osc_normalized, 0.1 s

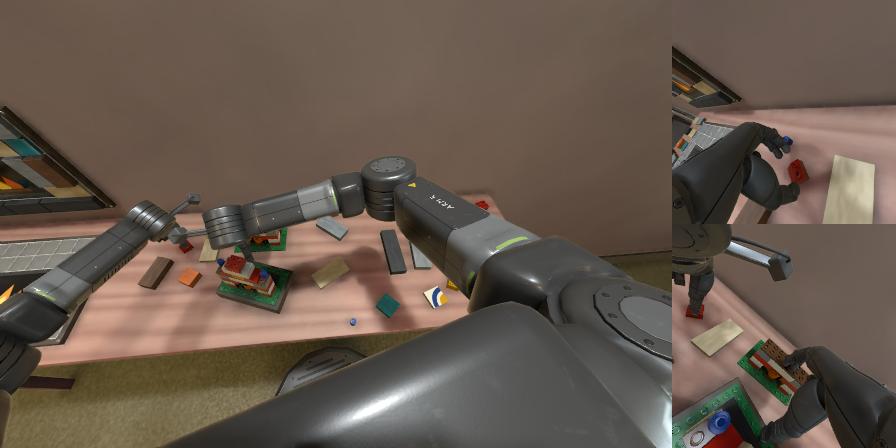R 459 75 109, -4 1 -100, 99 -17 -4, 91, tips 15 -6 124, 24 100 125, 6 101 124, -10 40 66, -21 39 60. L 588 286 48, -1 0 -100, -87 -49 1, 43, tips 14 -18 124, 24 -76 125, 6 -76 126, -9 -40 66, -21 -39 60. Base. Head -20 54. Camera 58 -24 664, 55 -20 -81, -34 -94 0

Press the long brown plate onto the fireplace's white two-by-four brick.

[0.010, -0.004, 0.044, 0.000, 0.000, 0.000, -0.88, 0.000, 0.000, 0.000, 0.000, 0.000, 0.000, 0.000, 0.000, 0.000, 0.000, 0.000, 0.000, 0.000, 0.000, 0.000, 0.004, -0.001, -0.003, 0.000, 0.000, 0.000, 0.10, 0.000, 0.000, 0.000, 0.000, 0.000, 0.000, 0.000, 0.000, 0.000, 0.000, 0.000, 0.000, 0.000, 0.000, 0.000, 0.000, 0.000, 0.000, 0.000, 0.000]
